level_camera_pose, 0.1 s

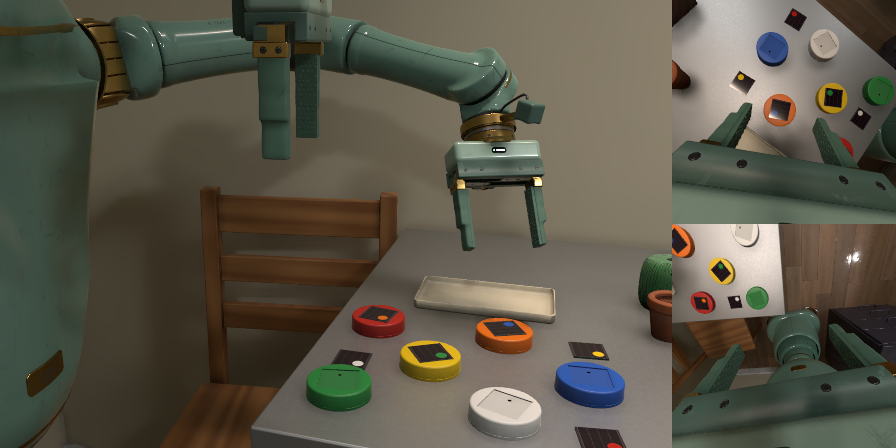R -35 70 541, 0 100 0, -15 0 -99, 110. L 206 229 765, 8 87 -49, -99 0 -15, 80. Camera 357, 0 27 96, 100 0 0
R491518385500600500485500401110 L552557441508587451401500485080

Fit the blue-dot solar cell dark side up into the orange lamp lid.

L552555442507587451401500485080
